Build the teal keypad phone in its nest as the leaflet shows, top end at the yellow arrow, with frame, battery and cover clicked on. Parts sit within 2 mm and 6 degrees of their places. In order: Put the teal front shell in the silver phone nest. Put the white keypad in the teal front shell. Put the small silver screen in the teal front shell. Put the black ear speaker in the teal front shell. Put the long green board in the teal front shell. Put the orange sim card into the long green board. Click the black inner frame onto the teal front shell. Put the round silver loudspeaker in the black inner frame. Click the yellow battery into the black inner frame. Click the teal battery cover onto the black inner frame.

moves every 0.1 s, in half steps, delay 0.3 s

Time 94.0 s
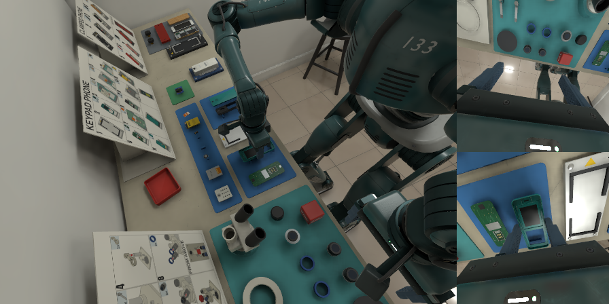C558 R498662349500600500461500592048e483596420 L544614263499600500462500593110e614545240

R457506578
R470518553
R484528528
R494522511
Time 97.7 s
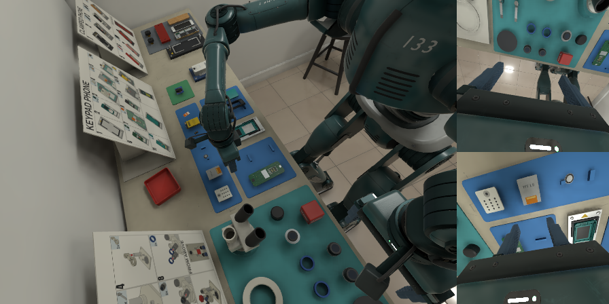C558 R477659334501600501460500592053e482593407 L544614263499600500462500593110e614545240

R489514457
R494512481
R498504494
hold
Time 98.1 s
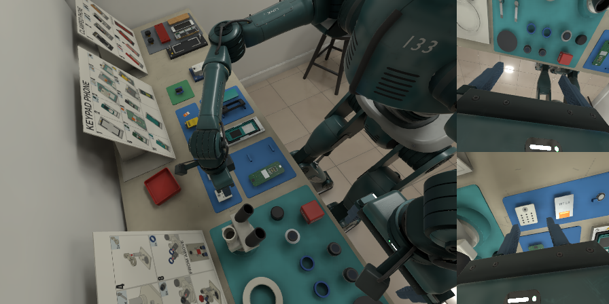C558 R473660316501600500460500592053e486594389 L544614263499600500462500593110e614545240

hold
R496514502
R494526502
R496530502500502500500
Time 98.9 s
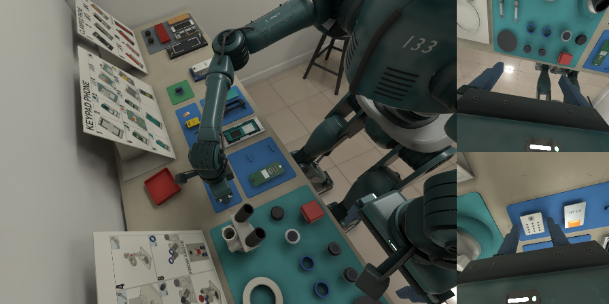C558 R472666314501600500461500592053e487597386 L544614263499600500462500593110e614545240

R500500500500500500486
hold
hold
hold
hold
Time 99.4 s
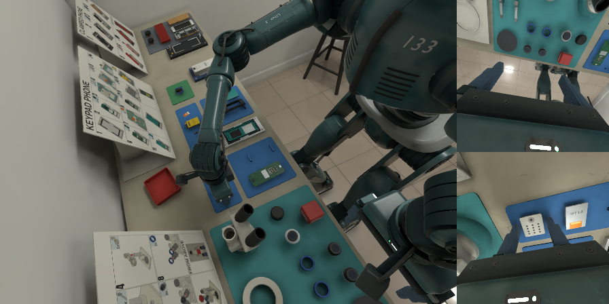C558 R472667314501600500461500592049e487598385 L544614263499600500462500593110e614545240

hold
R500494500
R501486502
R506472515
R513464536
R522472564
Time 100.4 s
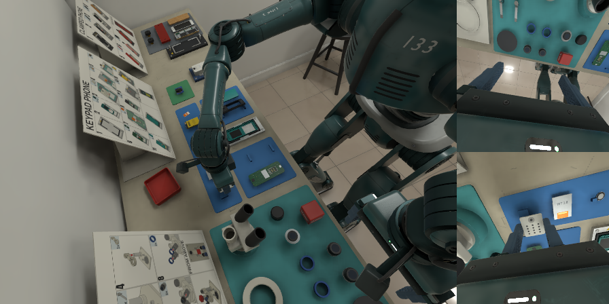C558 R474660321500600500461500592041e484594395 L544614263499600500462500593110e614545240

R538502601
R536502602
R536502602
R534504598
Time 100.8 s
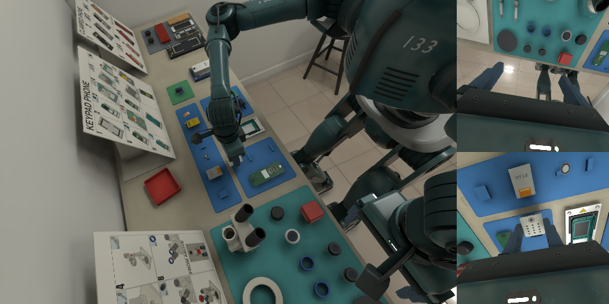C558 R482660342500600500461500592041e482593417 L544614263499600500462499593110e614545239

R532504588
R525512565
R515518541
R506514519
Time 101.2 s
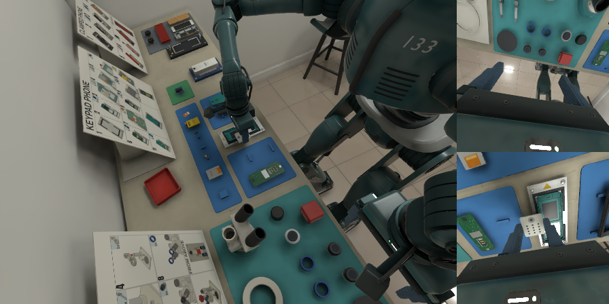C558 R489660364500600499461500592041e487593438 L544614263499600500462499593110e614545239

hold
R500502500502502499500
hold
R500500500
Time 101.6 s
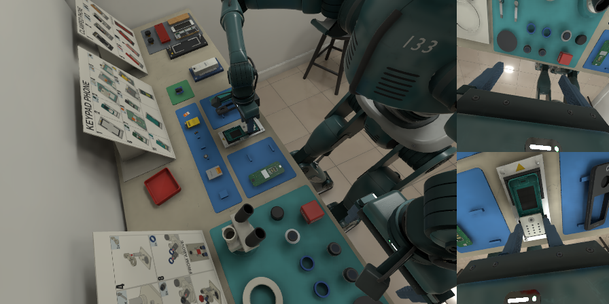C558 R493663374500600500461500592041e491593447 L544614263499600500462500593110e614545240

hold
hold
R500504500
R500510500
R500512500
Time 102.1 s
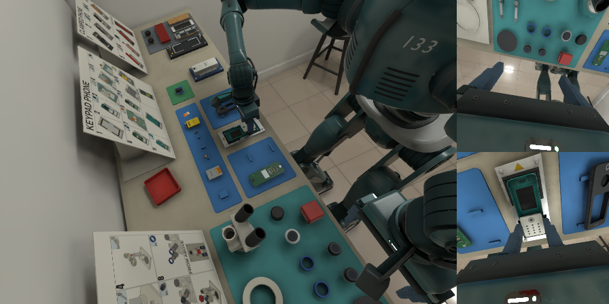C558 R493663374500600501462500592041e491593447 L544614263499600500462500593110e614545240

R500508500
hold
hold
hold
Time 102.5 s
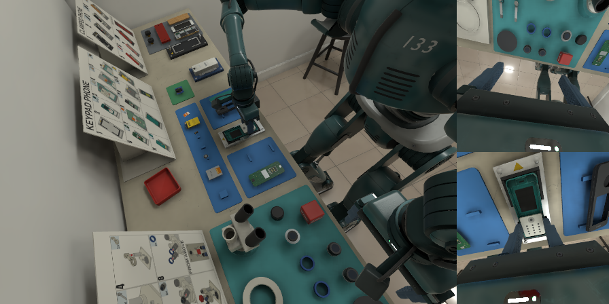C558 R493665374500600501462500592041e491594447 L544614263499600500462500593110e614545240

hold
hold
R501500502
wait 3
R500500500498498501505
hold
R500500500500500500500
hold
hold
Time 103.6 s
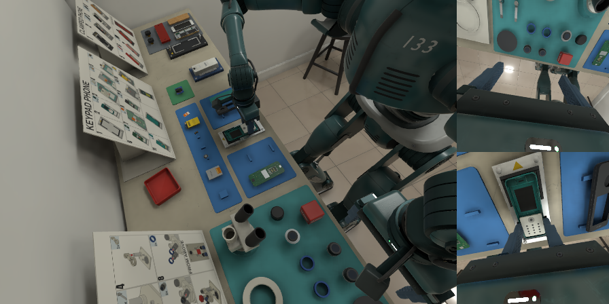C558 R493665374500600500461500592045e491594447 L544614263499600500462500593110e614545240

hold
R500492500
R498482496e497486497
R489476483
R475476465
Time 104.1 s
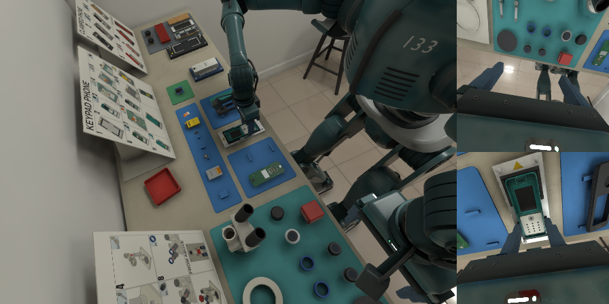C558 R493665374500600500461500592046e491594447 L544614263499600500462500593110e614545240

R459484443
R448494426
R445498419
R442498418500500500503
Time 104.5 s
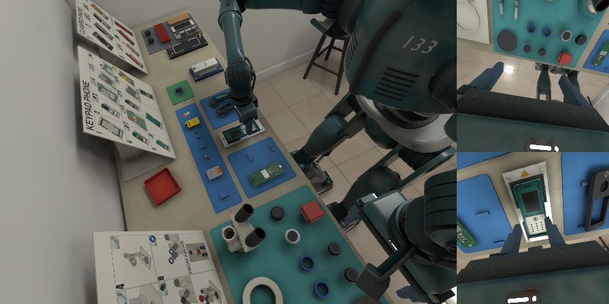C558 R490661370500600500461500592046e489592444 L544614263499600500462500593110e614545240

R442500418
R443500420
R445500423
R449500428
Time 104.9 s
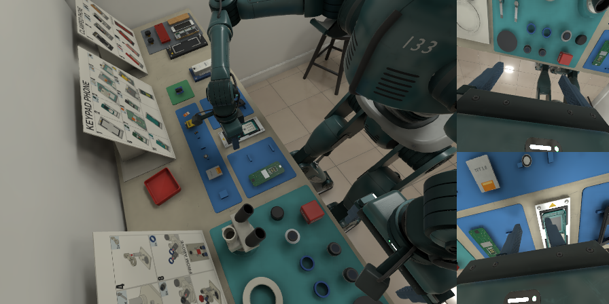C558 R479660354501600500461500592049e484592427 L544614263499600500462500593110e614545240

R462508444
R474514463499502503500
R486510482
hold
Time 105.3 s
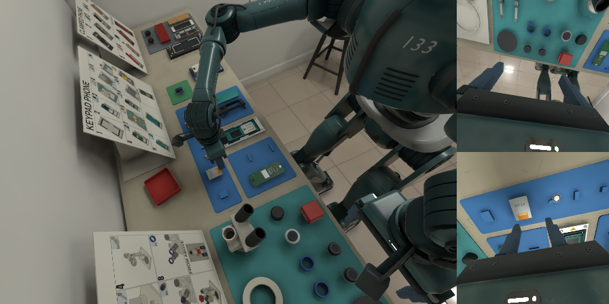C558 R467660337501600501461500592049e482593409 L544614263499600500462500593110e614545240

hold
hold
R500514500500498500500
R500526500
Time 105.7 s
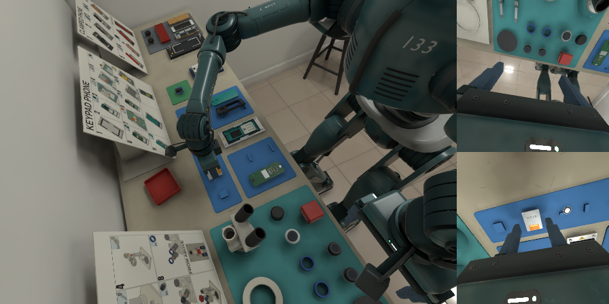C558 R464662332501600500462500593049e483595403 L544614263499600500462500593110e614545240

R500528500
R500520500
hold
hold
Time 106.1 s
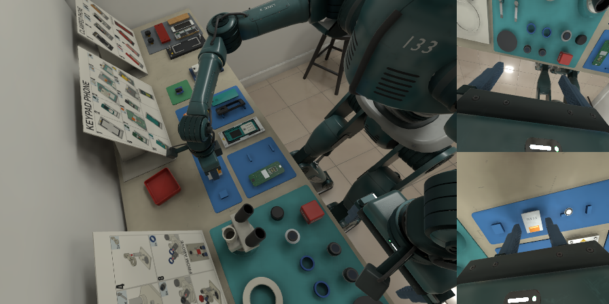C558 R464664332500600500461500592049e483596403 L544614263499600500462500593110e614545240

R500500500
R500500500500500500486
hold
hold
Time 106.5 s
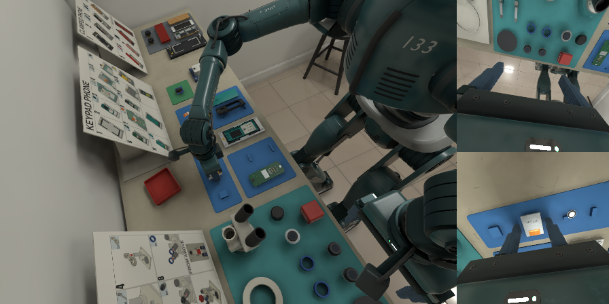C558 R464667332500600500461500592049e483597403 L544614263499600500462500593110e614545240

hold
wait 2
R500494500
R501486502
R507472517
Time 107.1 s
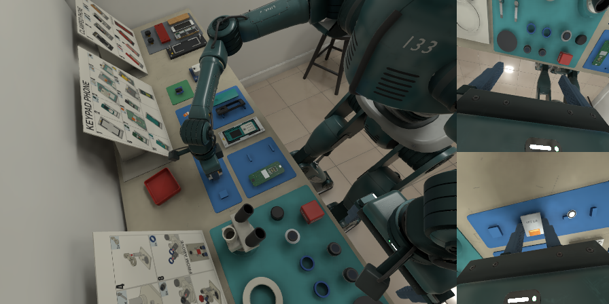C558 R464667332500600500461500592036e483597403 L544614263499600500462500593110e614545240

R516464534
R530474561
R541490583e501486592
R546500596e507490596
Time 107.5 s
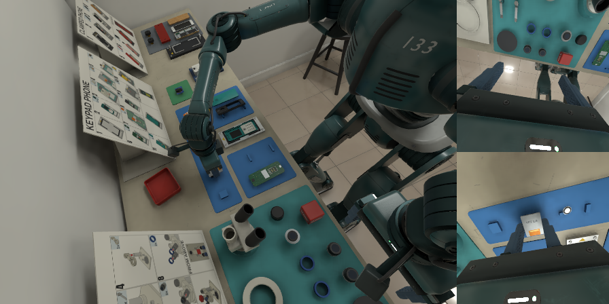C558 R465663335500600500461500592036e483596405 L544614263499600500462500593110e614545240

R547502598e515492600
R545502592e520494591
R541504585e524492585
R530512563e522500563
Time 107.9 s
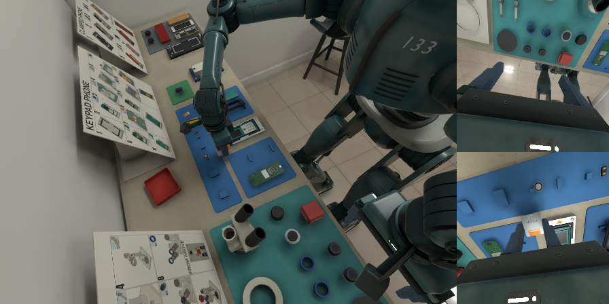C558 R474660352500600500461500592036e483592422 L544614263499600500462499593110e614545240

R519518542
R510514520
hold
hold
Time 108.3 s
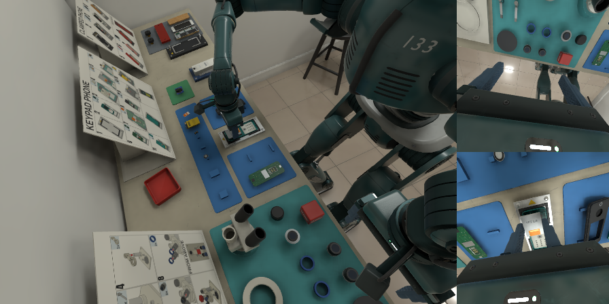C558 R481662368500600500461500592036e488591440 L544614263499600500462500593110e614545240

R500506500
R502510499
R502510499
R500508500
hold
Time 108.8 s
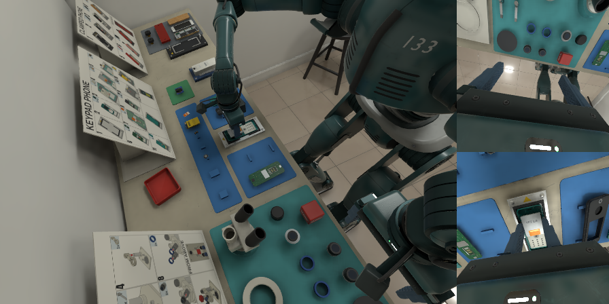C558 R482663369500600500461500592036e489592442 L544614263499600500462500593110e614545240

hold
hold
R500500500500500500505
hold
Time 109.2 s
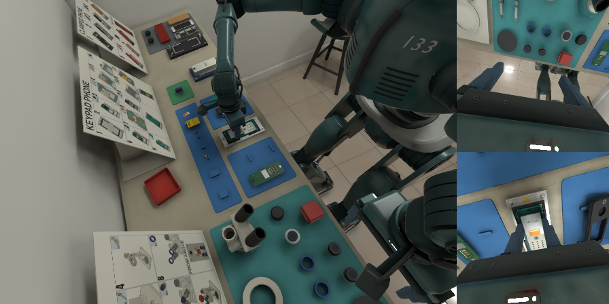C558 R482665369500600500461500592036e489593442 L544614263499600500462500593110e614545240

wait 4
R500492500
R500482500500502500500
R492478501500506500500
R484480502500512500497
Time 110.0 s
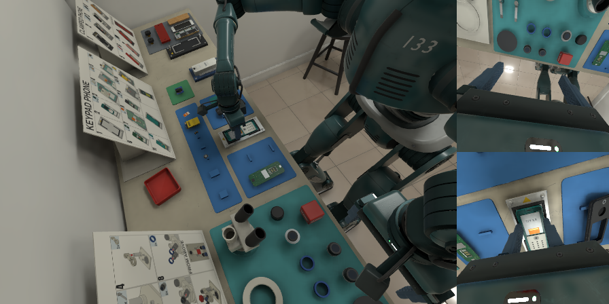C558 R482665369500600500461500592041e489593442 L544614263499600500462500593110e614545240

R467486505500526500500
R455492506500540500500
R447496507500550500500
R445498508500554500495
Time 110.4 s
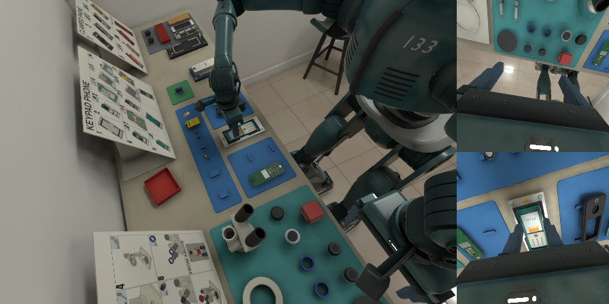C558 R480661369500600500465500594041e489592442 L544614263499600500462500593110e614545240

R443500508500558500500
R441500509500562500496
R441500509500562500500
R441500509500562500497
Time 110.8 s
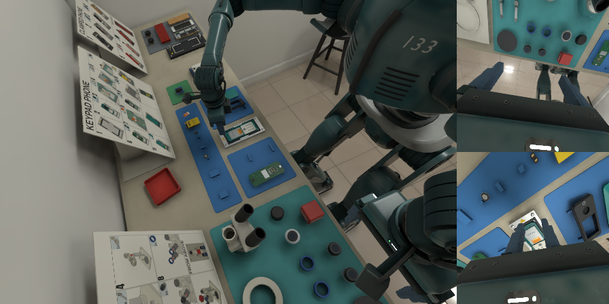C558 R470660371501600500499500600033e488592442 L544614263499600500462500593110e614545240

R443500508501560502500e494496485
R447502507499558503500e494498485
R455506506499554503500e493500483
R466512506500550500500
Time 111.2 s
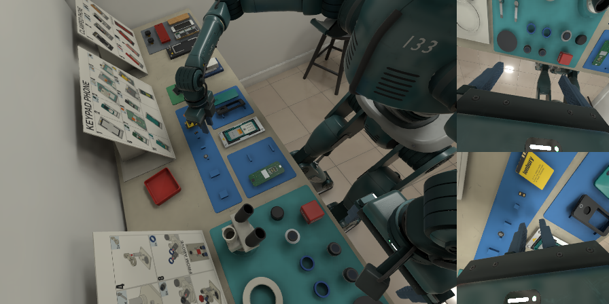C558 R457660373501600500543499590026e488592439 L544614263499600500462500593110e614545240

R477516503500538500500
R489520500500526500500
hold
hold
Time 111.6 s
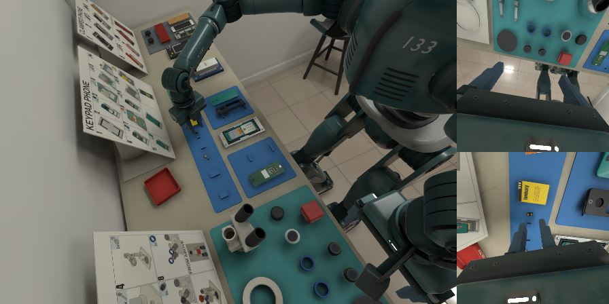C558 R448661374501600500576499565026e486592436 L544614263499600500462500593110e614545240

R500500500
hold
R501502502
R501514502
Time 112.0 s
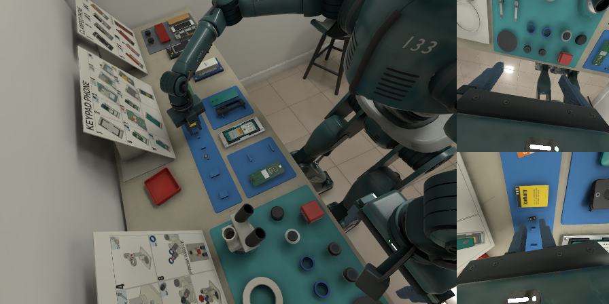C558 R446664374501600500583499556026e486594435 L544614263499600500462500593110e614545240

R500526500
R500526500
R500520500
R502512499501502502500
hold
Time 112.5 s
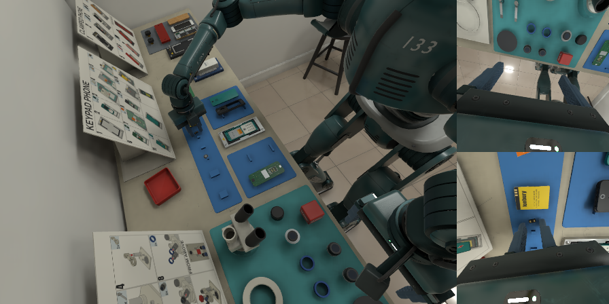C558 R446667374501600500583499556026e486595435 L544614263499600500462500593110e614545240

R502504499500500500500
hold
hold
hold
R502502499500500500487
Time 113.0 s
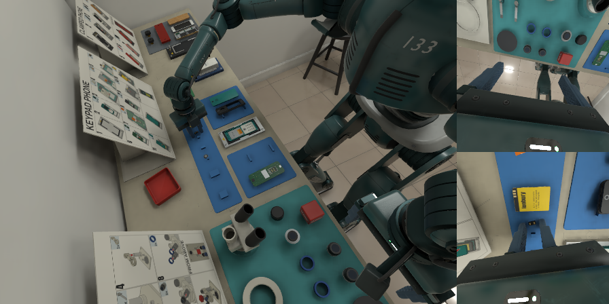C558 R446669374500600501583500556026e486596434 L544614263499600500462500593110e614545240

hold
hold
hold
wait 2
R498494501
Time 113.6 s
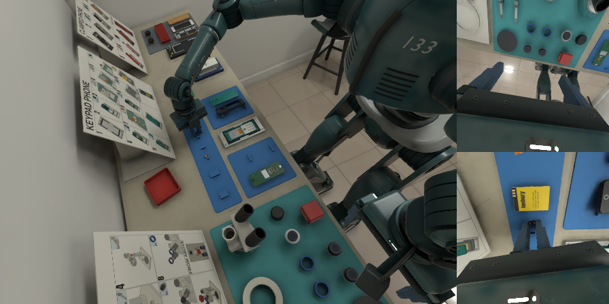C558 R446669374500600501583499556014e486596434 L544614263499600500462500593110e614545240

R500484500
R501474497498496501500
R506470498500488500500
R516470498500474500500
R527474493500460500500
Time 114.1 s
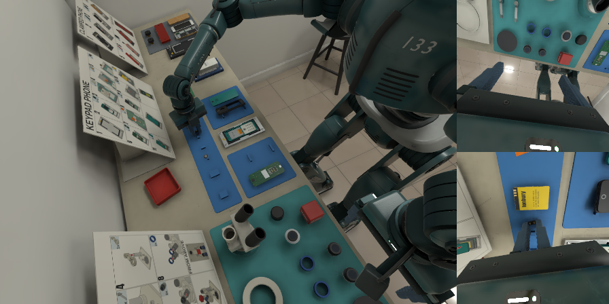C558 R446667374500600500583500556014e486595435 L544614263499600500462500593110e614545240

R543486489500450500500
R551494488499444498500
R556500488499442498500
R556500488502440499500
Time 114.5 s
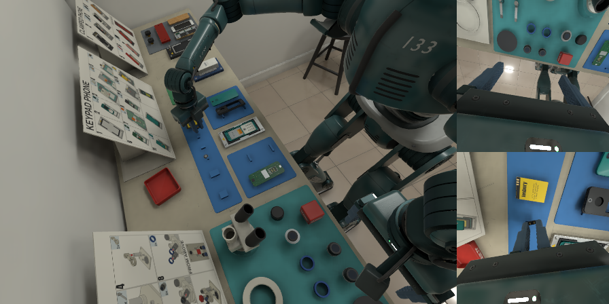C558 R451661373500600500568500573014e487592437 L544614263499600500462500593110e614545240

R557502485502438499500
R555500486500436500500
R553502487500438500500
R549502488500442500500e498494496
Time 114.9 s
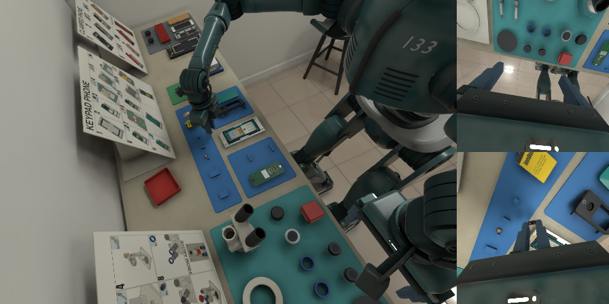C558 R463661370500600500530500595014e488592439 L544614263499600500462500593110e614545240

R541506490499446498500
R529510492499452498500
R518514497502462499500
R510516498500474500500
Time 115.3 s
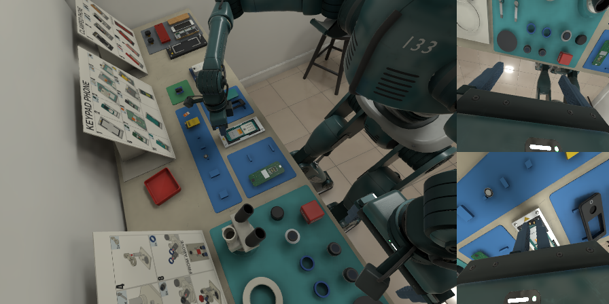C558 R473661368500600500486500599014e488592440 L544614263499600500462500593110e614545240

R504510498500486500500
hold
hold
hold
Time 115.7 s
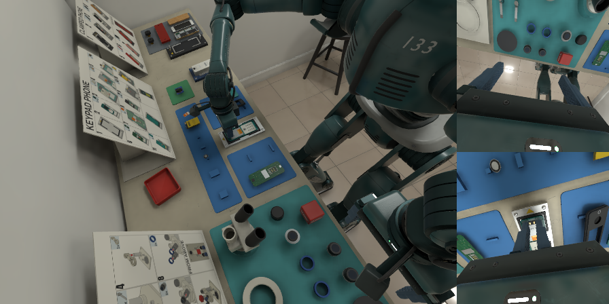C558 R477664367500600500462500592014e487592439 L544614263499600500462500593110e614545240

R500506500500502500500
R502510499
R502510499
R500508500
hold
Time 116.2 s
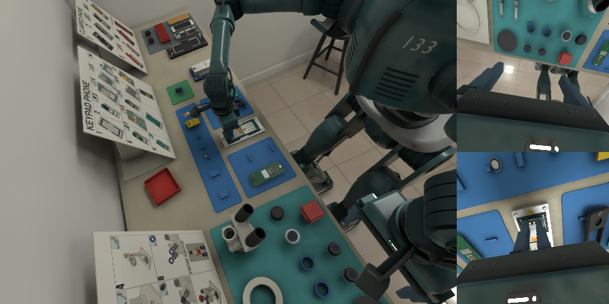C558 R477665367500600500461500592014e487593439 L544614263499600500462500593110e614545240

hold
hold
R500500500500500500504
hold
hold
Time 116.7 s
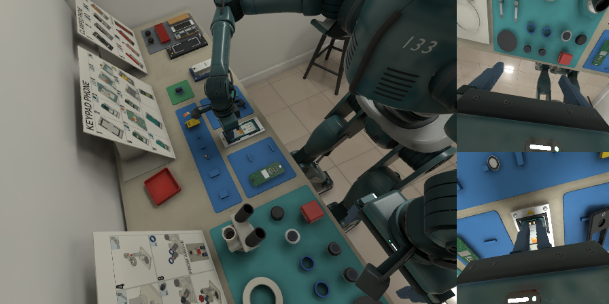C558 R477666367500600500461500592014e487594439 L544614263499600500462500593110e614545240

hold
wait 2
R500492500
R501482497
R510472487
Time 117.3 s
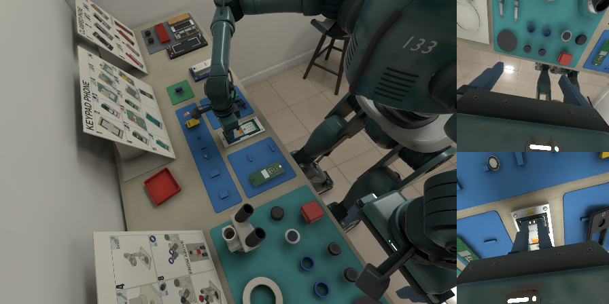C558 R477666367500600500461500592018e487594439 L544614263499600500462500593110e614545240

R523472471500500500512
R537480448500498500500
R549492430500498500519
R557500422500498500500
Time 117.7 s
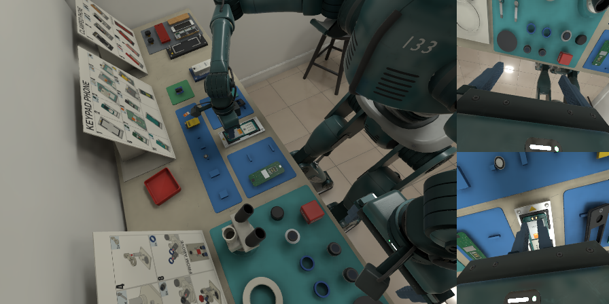C558 R479662365500600500461500592018e487592438 L544614263499600500462500593110e614545240

R559500422500496500512
R558500420e489502416
R556500421499498498507
R554500426499498498500
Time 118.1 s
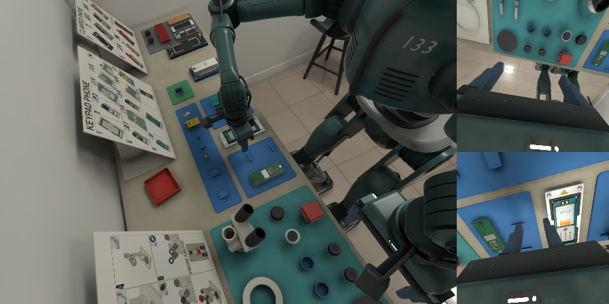C558 R489660351500600500460500592044e484593426 L544614263499600500462500593110e614545240

R550502434498496501500
R538510450
R525516466500498500500
R510512483
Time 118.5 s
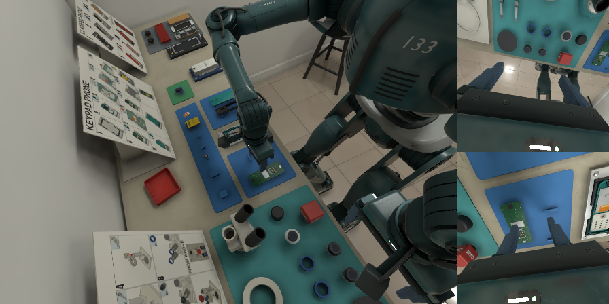C558 R501660334501600500458500591056e482594408 L544614263499600500462500593110e614545240

hold
hold
hold
R499512503
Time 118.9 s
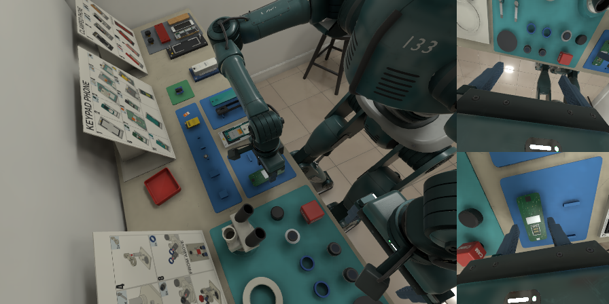C558 R505662328500600500457500590056e484596399 L544614263499600500462500593110e614545240

R499524503
R499524503
R500518500
R500510500
R500504500
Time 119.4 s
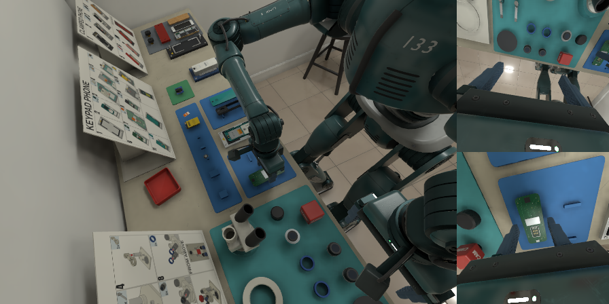C558 R505665329500600500457500590056e484597399 L544614263499600500462500593110e614545240

hold
R500500500500500500487
hold
hold
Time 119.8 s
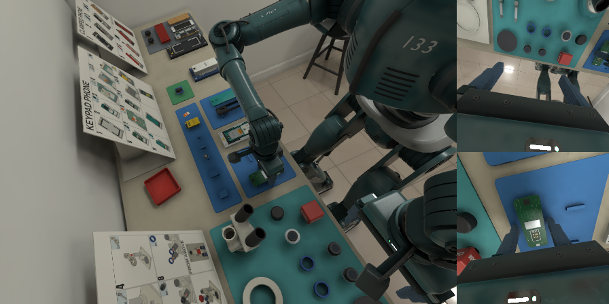C558 R505667329500600500457500590056e484599399 L544614263499600500462500593110e614545240

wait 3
R500494500
R499486503
R495470513
R489462526
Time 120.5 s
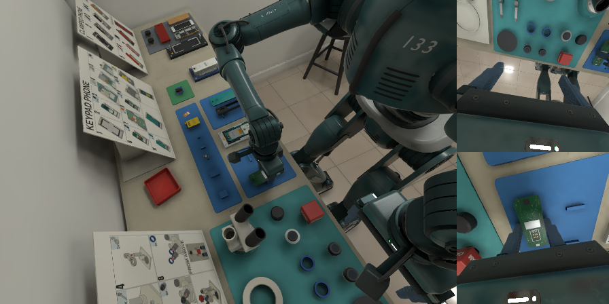C558 R505667329500600500457500590044e484599399 L544614263499600500462500593110e614545240

R478472552500502500500
R469488576
R461498590500504500500
R459500590
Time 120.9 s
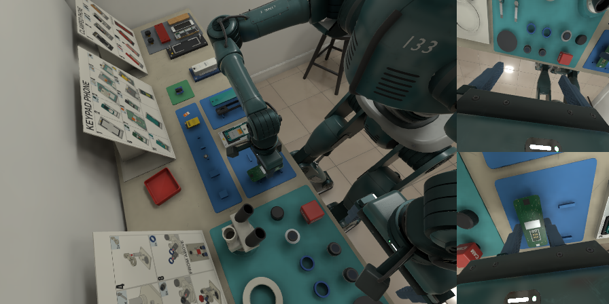C558 R504662331500600500457500590044e483595402 L544614263499600500462500593110e614545240

R459500590
R461500590502502499500
R464502586502504499500
R469504576
